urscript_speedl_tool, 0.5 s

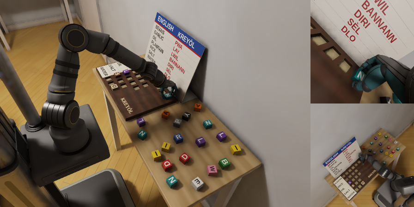R 62 720 805, 0 100 -1, 88 0 47, 33, tips 13 16 104, 18 61 105, 4 62 105. Base. Camera 755, 0 69 72, 100 0 0

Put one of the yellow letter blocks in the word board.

speedl(in_tool([-0.038, 0.008, -0.062, 0.00, 0.00, 0.03]), a=5)
rq_move(139)
set_thumb([0.000, 0.000, 0.000])
set_index([0.000, 0.003, 0.000])
set_middle([0.000, 0.002, 0.000])
set_base([0.000, 0.000, 0.000])
